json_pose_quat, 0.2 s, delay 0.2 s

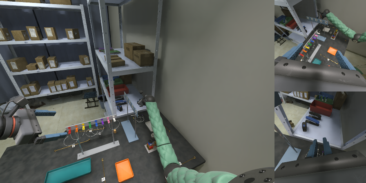R 958 -508 234, 85 -2 -53, 22 -90 38, 19. L 596 73 522, 38 -72 -58, -92 -26 -29, 110. Camera 144 -43 859, 77 -42 -48, -48 -88 0
{"right": {"position": [0.958, -0.508, 0.234], "rotation": [0.117, 0.853, 0.191, 0.472], "gripper": 0.019}, "left": {"position": [0.596, 0.073, 0.522], "rotation": [0.162, 0.667, -0.586, 0.431], "gripper": 0.110}}

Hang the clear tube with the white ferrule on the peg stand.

{"right": {"position": [0.966, -0.527, 0.104], "rotation": [0.020, 0.920, 0.015, 0.391]}, "left": {"position": [0.595, 0.073, 0.522], "rotation": [0.161, 0.667, -0.586, 0.431]}}
